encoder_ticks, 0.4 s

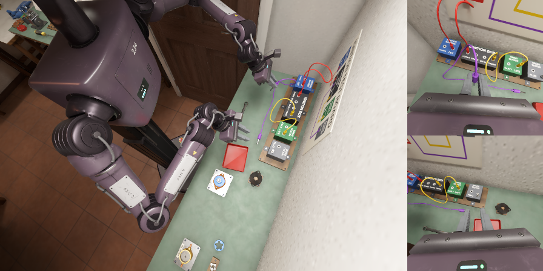R joints 24 34 -57 123 -21 -85 -96, 461 -51 1066, 67 0 -75, -1 -100 0, 23. L joints 51 60 -70 106 -41 -38 -77, 571 224 1032, 61 -8 -78, -12 -99 1, 13. Torso joints 897. Base. Camera 442 -338 1759, -20 36 -91, 98 14 -16
2320,2429,1402,3451,1807,1075,959,23,2629,2725,1255,3259,1586,1614,1177,13,897,0,0,2048

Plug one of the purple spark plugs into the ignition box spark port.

2320,2430,1401,3451,1807,1075,960,23,2608,2632,1196,3082,1915,1693,937,0,897,0,0,2048
